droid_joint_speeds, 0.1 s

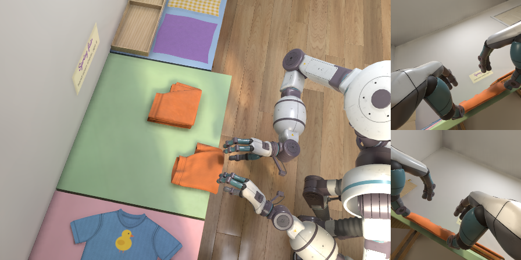R joints 81 46 -97 135 -66 -80 97, 584 -12 805, 90 22 -37, 36 9 93, 61, tips 21 17 153, 30 99 155, 5 99 155. L joints 13 19 -10 138 -41 -9 53, 585 130 809, 90 -23 -37, -36 8 -93, 61, tips 21 -17 153, 30 -99 154, 6 -99 154. Torso joints 285. Base. Camera 654 874 2389, 5 -52 -85, -98 -19 6

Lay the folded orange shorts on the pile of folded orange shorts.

[-0.02, -0.01, -0.07, -0.09, -0.01, -0.02, 0.00, 0.47, 0.000, 0.000, 0.000, 0.000, 0.000, 0.000, 0.000, 0.000, 0.000, -0.04, 0.01, -0.01, -0.07, -0.01, 0.02, 0.00, 0.48, -0.001, 0.012, 0.000, 0.000, 0.000, 0.000, 0.000, 0.000, 0.000, -0.003, 0.000, 0.000, 0.00]
